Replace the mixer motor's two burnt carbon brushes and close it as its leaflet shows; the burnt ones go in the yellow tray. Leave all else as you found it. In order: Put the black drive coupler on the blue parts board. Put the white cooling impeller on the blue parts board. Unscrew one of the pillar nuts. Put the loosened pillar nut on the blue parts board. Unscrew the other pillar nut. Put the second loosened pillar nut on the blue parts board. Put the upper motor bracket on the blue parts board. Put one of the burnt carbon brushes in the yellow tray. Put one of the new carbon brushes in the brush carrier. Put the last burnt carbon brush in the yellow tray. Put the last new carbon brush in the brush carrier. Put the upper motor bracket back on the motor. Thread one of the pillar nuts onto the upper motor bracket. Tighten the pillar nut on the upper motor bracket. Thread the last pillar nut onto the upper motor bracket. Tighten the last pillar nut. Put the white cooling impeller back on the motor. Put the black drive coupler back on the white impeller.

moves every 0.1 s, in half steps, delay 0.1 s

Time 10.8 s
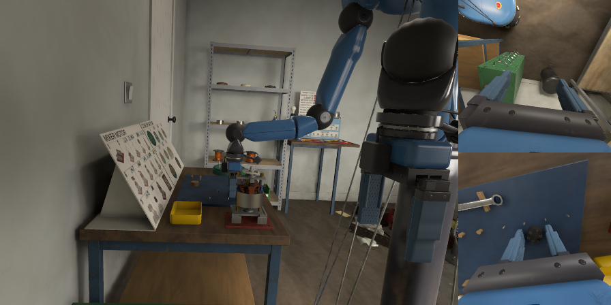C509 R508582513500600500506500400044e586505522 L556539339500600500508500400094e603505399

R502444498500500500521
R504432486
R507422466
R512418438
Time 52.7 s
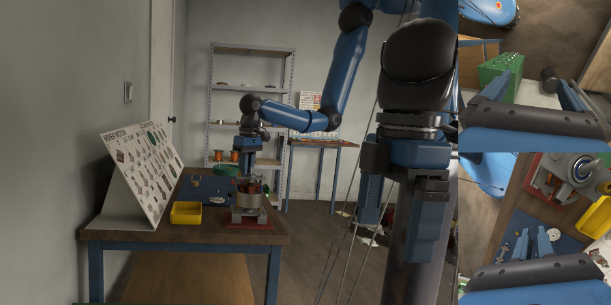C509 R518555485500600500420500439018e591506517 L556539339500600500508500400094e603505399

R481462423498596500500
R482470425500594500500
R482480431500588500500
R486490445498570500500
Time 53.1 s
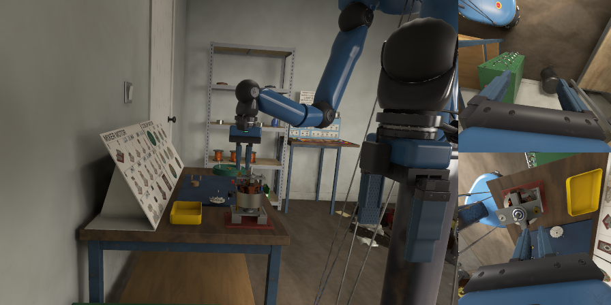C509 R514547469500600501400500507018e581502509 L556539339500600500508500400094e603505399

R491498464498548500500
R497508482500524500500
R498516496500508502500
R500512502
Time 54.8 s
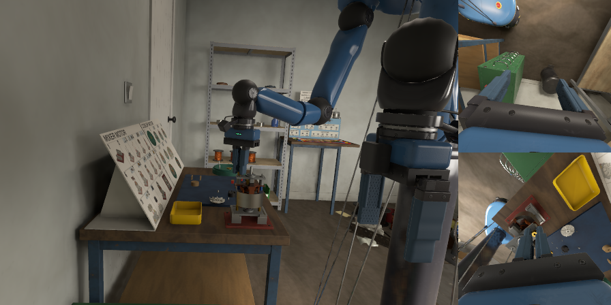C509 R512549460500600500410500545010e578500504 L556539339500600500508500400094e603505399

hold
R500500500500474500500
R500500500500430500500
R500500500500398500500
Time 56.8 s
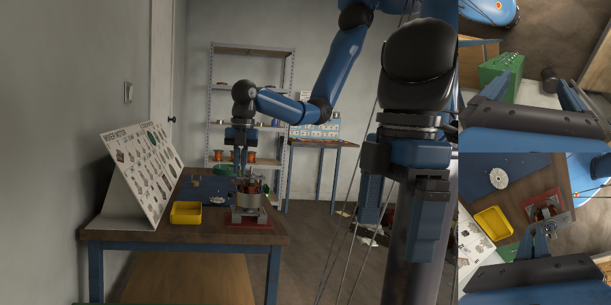C509 R512548460501600500600499498009e577500504 L556539339500600500508500400094e603505399

R502500500500388500500
R500500500500386500500
R500500500500386500500
R500500500500388500500
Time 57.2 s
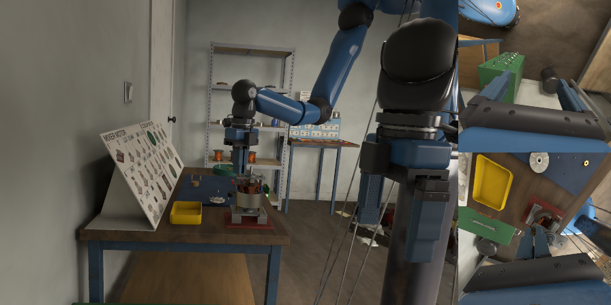C509 R512548460500600500567499574009e577500504 L556539339500600500508500400094e603505399

R500500500500388500500
R500500500498386500500
R500500500498386500500
R500500500500414500510
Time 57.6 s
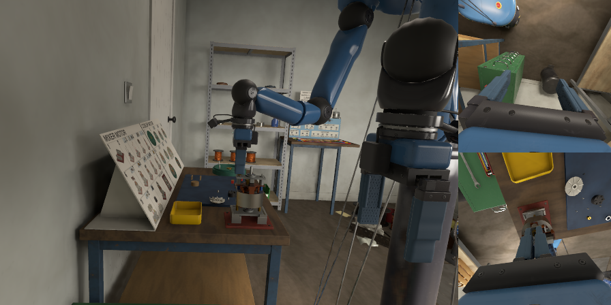C509 R512548460500600500487500599009e577500504 L556539339500600500508500400094e603505399

R500500500500460500508
hold
hold
R500500500500500500500
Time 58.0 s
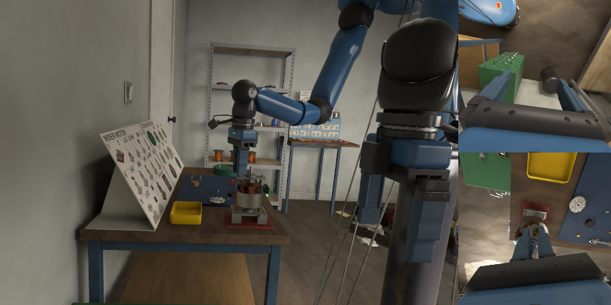C509 R512548460500600500460500592017e577500504 L556539339500600500508500400094e603505399

hold
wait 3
R502498502500548500500
R502498502500598500500
R500500500500614500500
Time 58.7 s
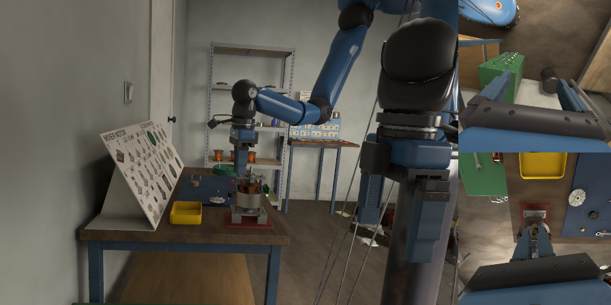C509 R512548460500600500484500599017e577500504 L556539339500600500508500400094e603505399

R500500500500614500500
R500500500500614500500
R500500500500614500500
R500500500500614500500
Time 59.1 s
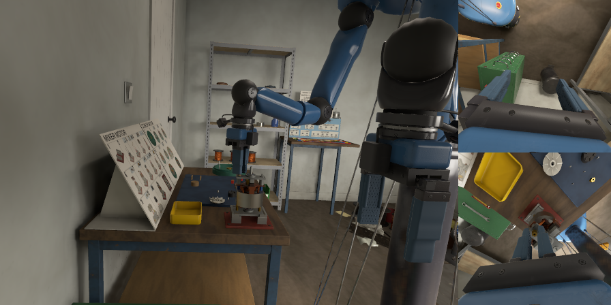C509 R512548460500600500565500576017e577500504 L556539339500600500508500400094e603505399

R502500500500614500500
R502500500500614500500
R500500500500614500500
R500498500500614500500
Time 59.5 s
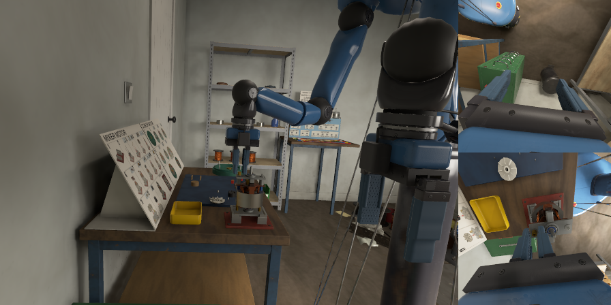C509 R512549460500600500600500499017e578500504 L556539339500600500508500400094e603505399

R500498500500616498500
R500500500500616498500
R500500500500614500500
R500500500500614500500
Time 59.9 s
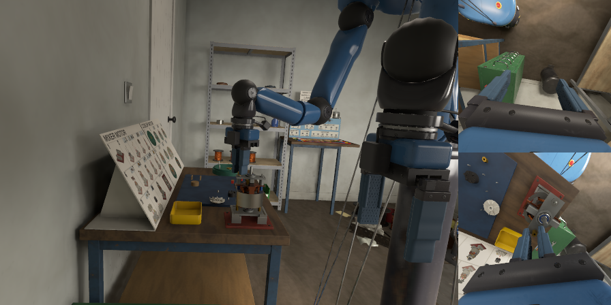C509 R512549460500600500563500423017e577500504 L556539339500600500508500400094e603505399

R502500500500614500500
R500498500500614500500
R500498500500614500500
R500500500500614500500
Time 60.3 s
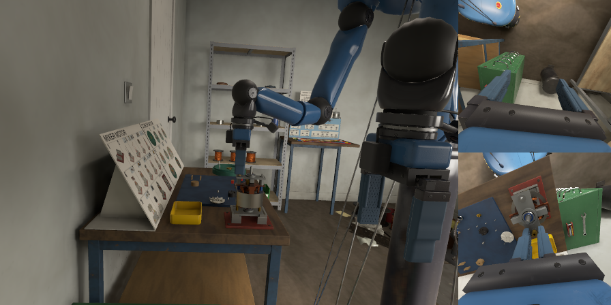C509 R512548460500600500482500402017e578500504 L556539339500600500508500400094e603505399

R500500500500614500500
R500500500500614500500
R500500502500614500500
R502500502500614500500
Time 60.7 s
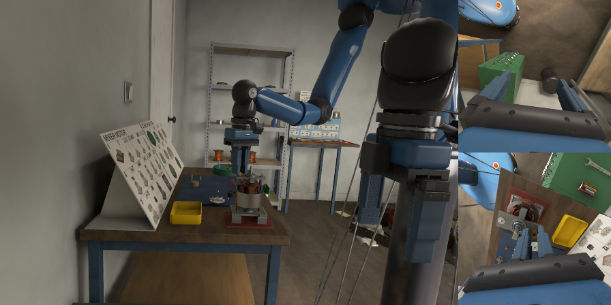C509 R512549460500600500413500451017e577500504 L556539339500600500508500400094e603505399

R502498500500606500483
R500498500500566500500
R500500500500524500500
hold
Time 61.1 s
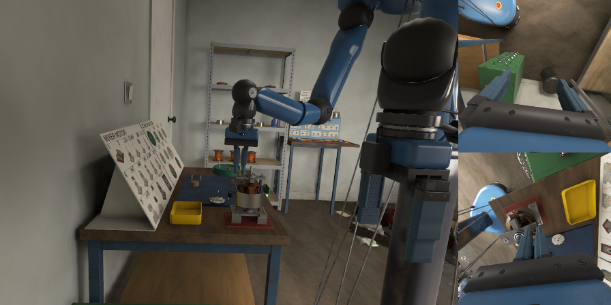C509 R512548460500600500401500511009e577500504 L556539339500600500508500400094e603505399

R500500500500492500500
R500500500500450500500
R500500500500408500500
R500500500500390500500
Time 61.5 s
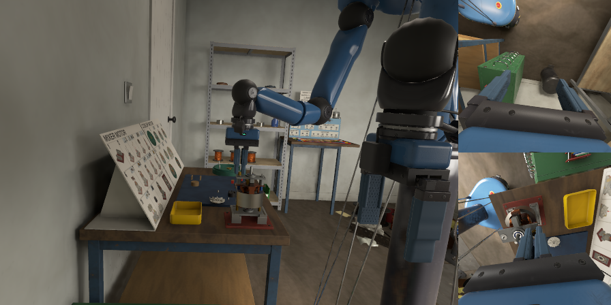C509 R512548460500600500401500485009e577500504 L556539339500600500508500400094e603505399

R500500500500386500500
R500500500500384500500
R500500500500386500500
R500500500500386500500
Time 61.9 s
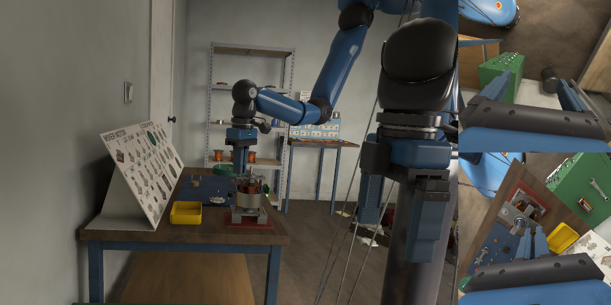C509 R512548460500600500447500415009e577500504 L556539339500600500508500400094e603505399

R500500500500386500500
R502500500500386500500
R502500500500386500500
R500500500500384500500
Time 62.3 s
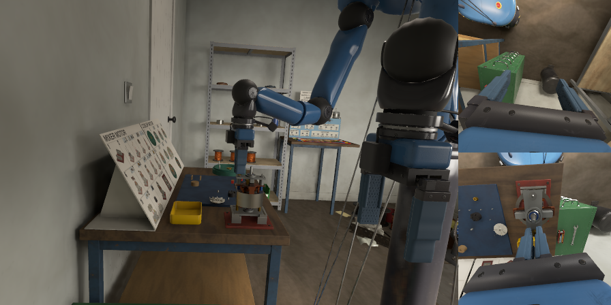C509 R512548460500600500531500405009e578500504 L556539339500600500508500400094e603505399

R500500500500386500500
R502500500500386500500
R500500500500386500500
R500500500500386500500
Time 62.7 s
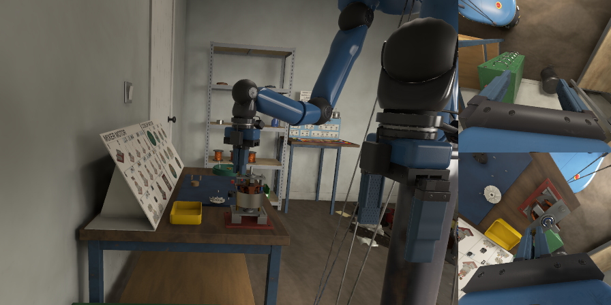C509 R512548460500600500593500463009e578500504 L556539339500600500508500400094e603505399

R502500500500386500500
R500500500500386500500
R500502500500386500500
R500502500500386500500
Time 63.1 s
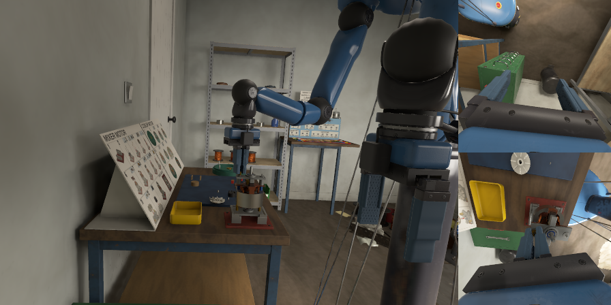C509 R512548460500600500588500547009e577500504 L556539339500600500508500400094e603505399

R500502500500384500500
R500502500500384500500
R500502500500386500500
R500502500500386500500
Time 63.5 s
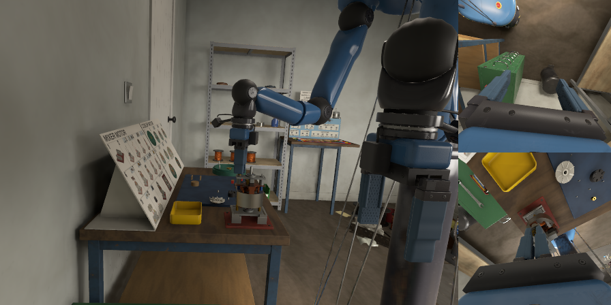C509 R512548460500600500520500598009e577500504 L556539339500600500508500400094e603505399

R500502500500394500510
R500502500500434500508
R500502500500476500500
hold
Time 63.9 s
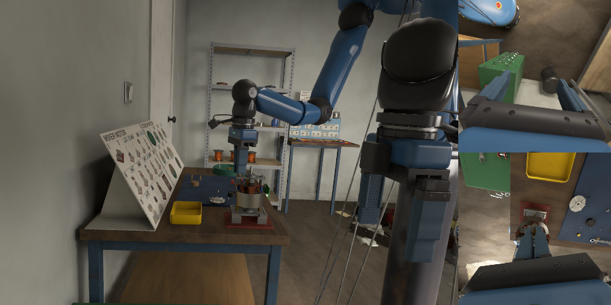C509 R512548460500600500460500592009e577500504 L556539339500600500508500400094e603505399

hold
hold
hold
hold
R502498500500550500500
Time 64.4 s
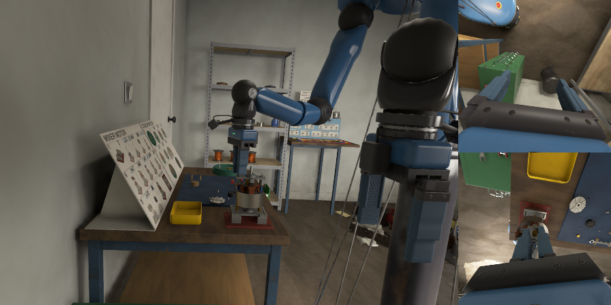C509 R512549460500600500459500591017e577500504 L556539339500600500508500400094e603505399

R500498500500598500500
R500500500500612500500
R500500500500614500500
R500500500500616500500
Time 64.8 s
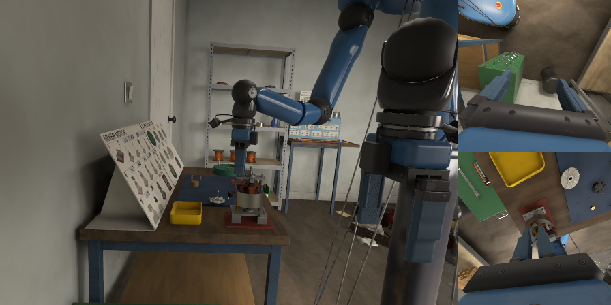C509 R512549460500600500526500596017e577500504 L556539339500600500508500400094e603505399

R500498500500614500500
R502500502500614500500
R502500502500614500500
R500500500500614500500
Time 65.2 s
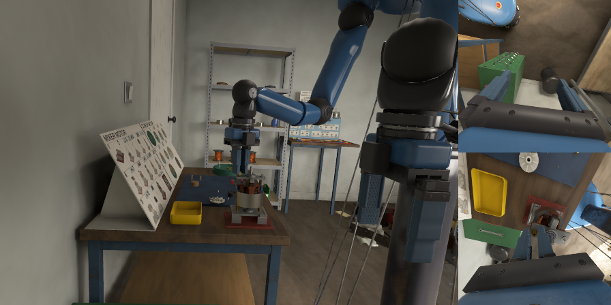C509 R512549460500600500591500541017e578500504 L556539339500600500508500400094e603505399

R500500500500614498500
R500500500500614498500
R500498500500614500500
R500498500500614500500
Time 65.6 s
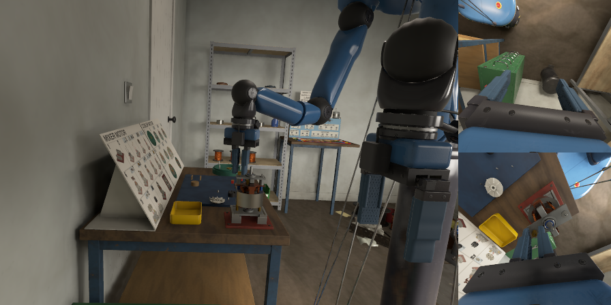C509 R512549460500600500590500457017e577500504 L556539339500600500508500400094e603505399

R500500500500614500500
R500500500500616500500
R500500500500616500500
R500500500500614500500
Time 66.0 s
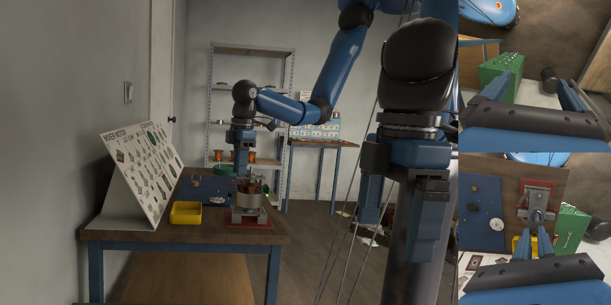C509 R512548460500600500525500403017e578500504 L556539339500600500508500400094e603505399

R500500500500614500500
R500498500500614500500
R502498500500614500500
R502500500500614500500
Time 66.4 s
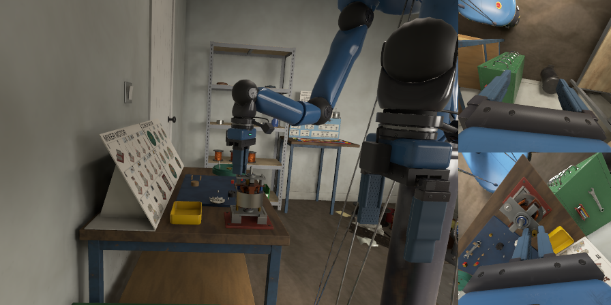C509 R512548460500600500442500419017e578500504 L556539339500600500508500400094e603505399

R500500500500614500500
R500500500500614500500
R500498500500608500483
R500500502500566500500
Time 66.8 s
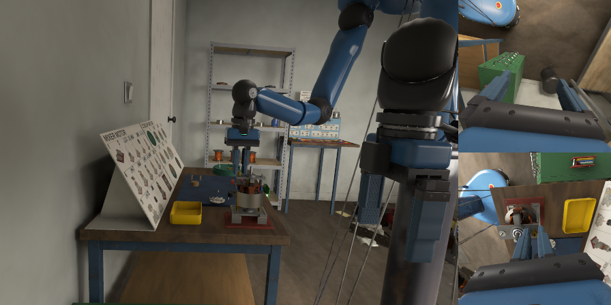C509 R512549460500600500400500491017e577500504 L556539339500600500508500400094e603505399

R500500500500522500500
hold
R500498500
hold
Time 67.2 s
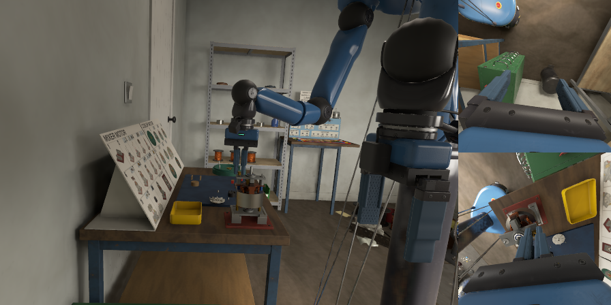C509 R512549460500600500401500511009e577500504 L556539339500600500508500400094e603505399

R500498500498492500500
R500498500498452500500
R500498500500408502500
R500498500500390502500
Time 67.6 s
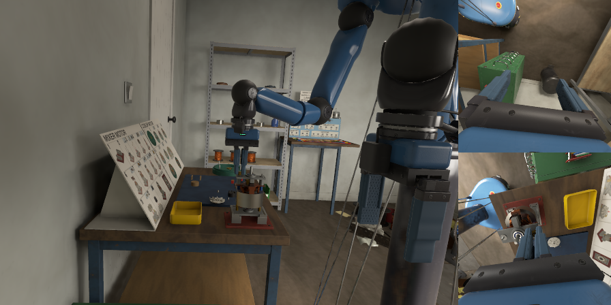C509 R512549460500600500401500485009e577500504 L556539339500600500508500400094e603505399

R500498500500386500500
R500498500500386500500
R500498500500386500500
R500498500500386500500
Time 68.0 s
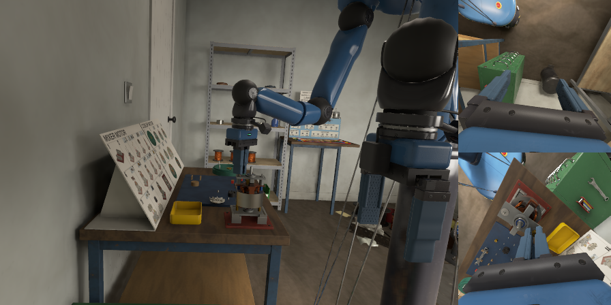C509 R512549460500600500447500415009e578500504 L556539339500600500508500400094e603505399

R500498500500386500500
R500498500500386500500
R500498500500386500500
R500498500500386500500
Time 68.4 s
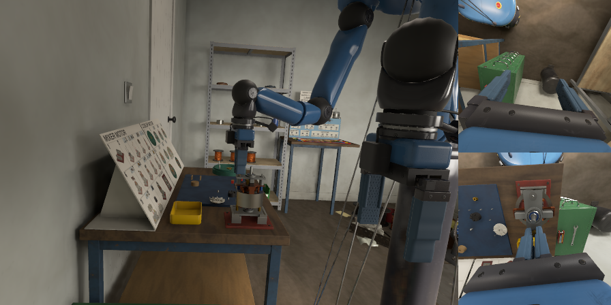C509 R512549460500600500531500405009e578500504 L556539339500600500508500400094e603505399

R500498500500386500500
R500498500500386500500
R500498500500384500500
R500498500500384500500
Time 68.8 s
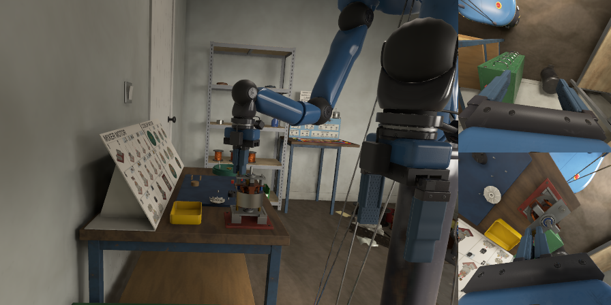C509 R512549460500600500593500463009e577500504 L556539339500600500508500400094e603505399

R500498500500386500500
R500498500500386500500
R500500500500386500500
R502500500500386500500
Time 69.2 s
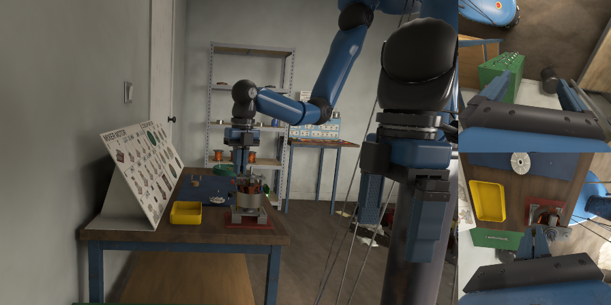C509 R512549460500600500588500547009e577500504 L556539339500600500508500400094e603505399

R502500500500386500500
R502500500500386500500
R502500500500386500500
R502500500500384500500
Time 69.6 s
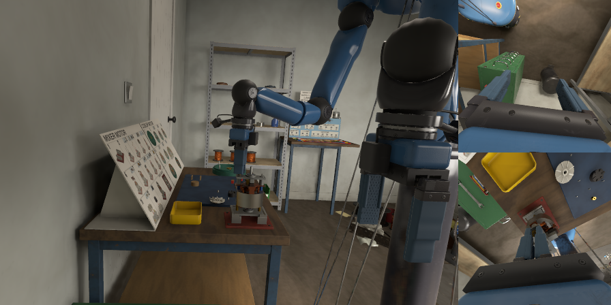C509 R512549460500600500521500598009e577500504 L556539339500600500508500400094e603505399

R502500500500394500510
R500500500500434500508
hold
hold
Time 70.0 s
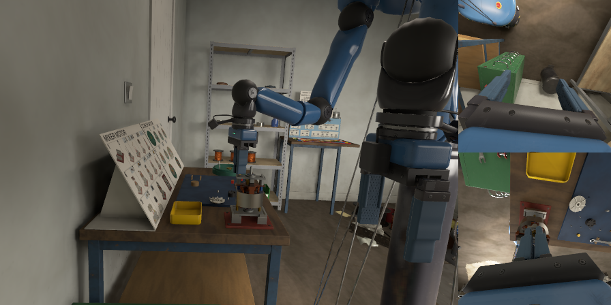C509 R512549460500600500460500592010e577500504 L556539339500600500508500400094e603505399

R500500500500500500500
hold
R500498500
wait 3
R500500500500548500500
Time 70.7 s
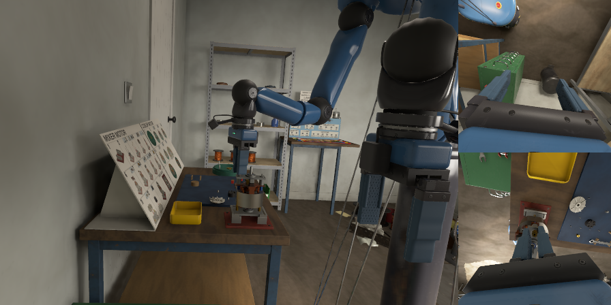C509 R512548460500600500459500591017e577500504 L556539339500600500508500400094e603505399

R500500500500598500500
R500500502500614500500
R502498502500614500500
R502498500500614500500
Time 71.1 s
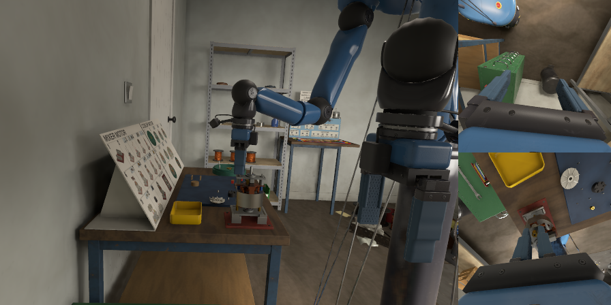C509 R512549460500600500527500596017e577500504 L556539339500600500508500400094e603505399

R500500500500614500500
R500500500500614500500
R500500500500614500500
R500500500500614500500
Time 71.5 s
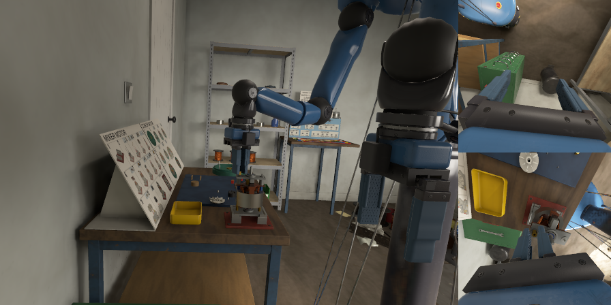C509 R512548460500600500591500542017e578500504 L556539339500600500508500400094e603505399

R500500500500614500500
R502500500500616500500
R502500500500616500500
R500498500500614500500
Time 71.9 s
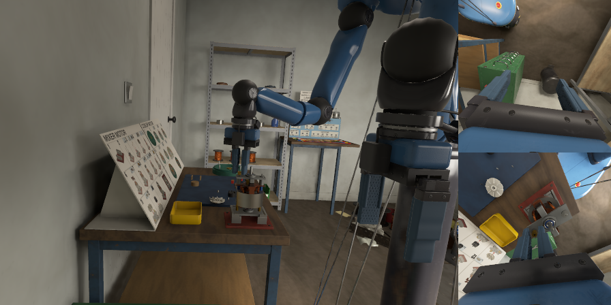C509 R512549460500600500590500457017e578500504 L556539339500600500508500400094e603505399

R500498500500614500500
R500500500500614500500
R500500500498614500500
R500500500498614500500
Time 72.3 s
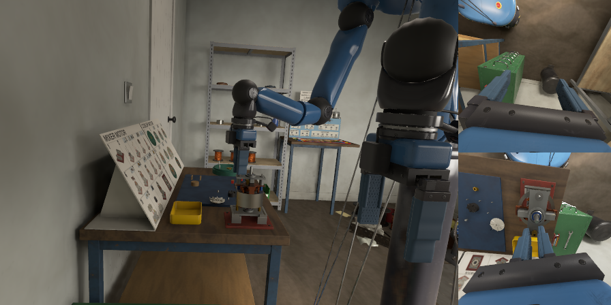C509 R512549460500600500525500403017e578500504 L556539339500600500508500400094e603505399

R500500502500614500500
R500500500500614500500
R500498500500614500500
R500498500500614500500
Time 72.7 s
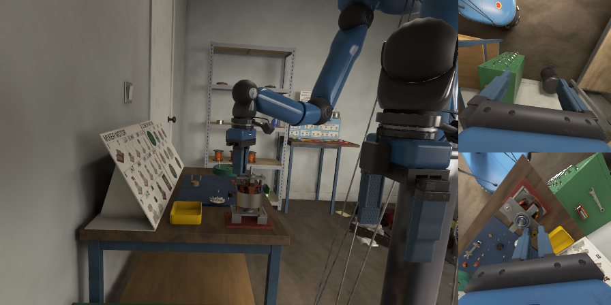C509 R512549460500600500442500419017e578500504 L556539339500600500508500400094e603505399

R500500500500614500500
R502500500500614500500
R500498500500606500483
R500498500500566500500
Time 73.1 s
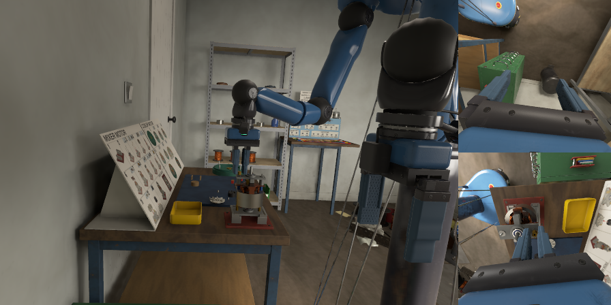C509 R512549460500600500400500491017e578500504 L556539339500600500508500400094e603505399

R500500500500524500500
hold
hold
hold
R500500500500492500500
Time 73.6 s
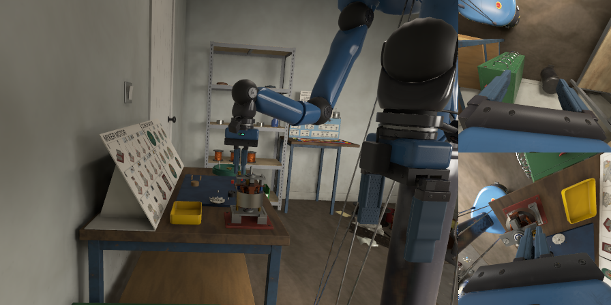C509 R512548460500600500401500511009e577500504 L556539339500600500508500400094e603505399

R500500500498450500500
R500500500498408500500
R500500500500390500500
R500500500500386500500
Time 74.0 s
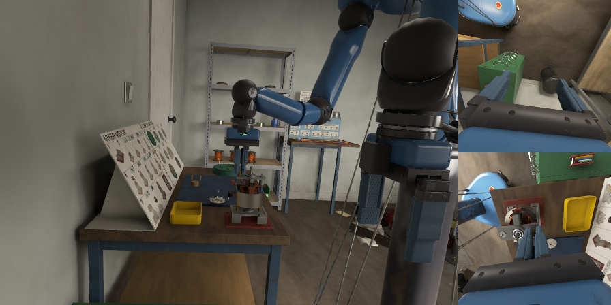C509 R512548460500600500403500475009e577500504 L556539339500600500508500400094e603505399

R500500500500386500500
R500500500500386500500
R500500500500386500500
R500500500500386500500
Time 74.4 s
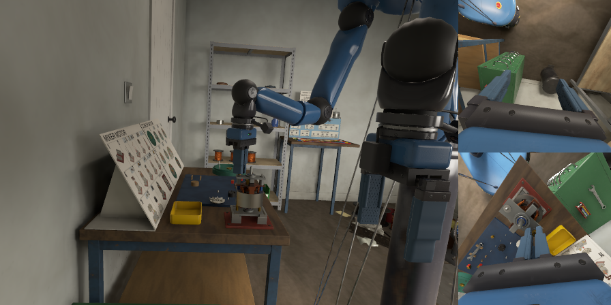C509 R512548460500600500457500410009e577500504 L556539339500600500508500400094e603505399

R500500500500386500500
R500500500500386500500
R500500500498384500500
R500500500498384500500
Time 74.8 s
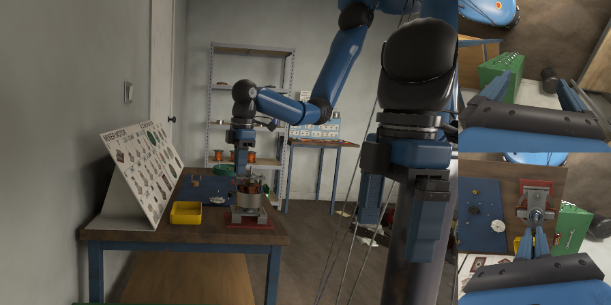C509 R512548460500600500541500409009e577500504 L556539339500600500508500400094e603505399

R500500500500386500500
R500500500500386500500
R500500500500386500500
R500500500500386500500
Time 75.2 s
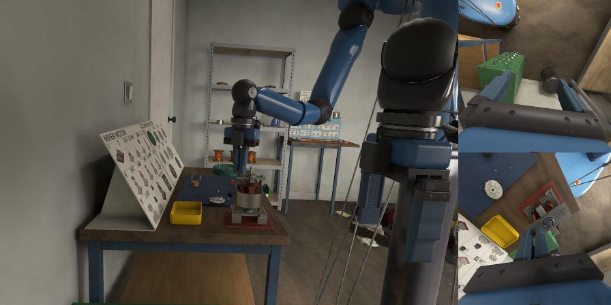C509 R512548460500600500596500473009e577500504 L556539339500600500508500400094e603505399

R500500500500386500500
R500500500500384500500
R500500500500386500500
R500502500500386500500
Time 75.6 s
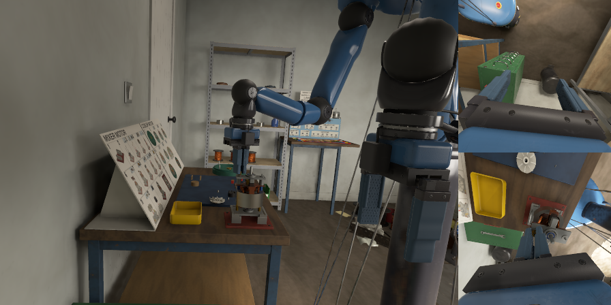C509 R512548460500600500582500557009e577500504 L556539339500600500508500400094e603505399

R502502500500384500500
R502502500500386500500
R500502500500386500500
R500502500500394500510
